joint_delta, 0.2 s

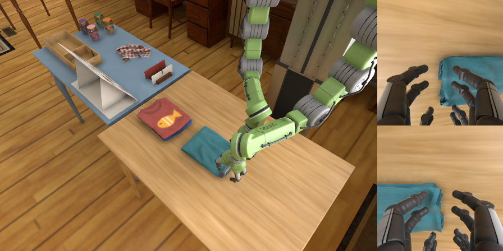R joints -40 -13 28 89 129 128 80, 370 12 58, 8 -5 -100, -4 100 -6, 49, tips 18 -32 147, 18 32 146, -18 32 147, -18 -32 147. L joints -17 3 30 65 149 121 -111, 490 28 57, -5 -18 -98, 5 -98 17, 48, tips 18 32 147, 18 -32 147, -18 -32 146, -18 32 147. Torso joints 779. Base. Camera 934 279 972, -43 -46 -78, -70 71 -4

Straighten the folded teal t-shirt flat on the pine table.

R518483511513492512475499i500500500m500500500r500500500 L478518500485486509517501t500500500i500500500m500499501r500500500 B500500500
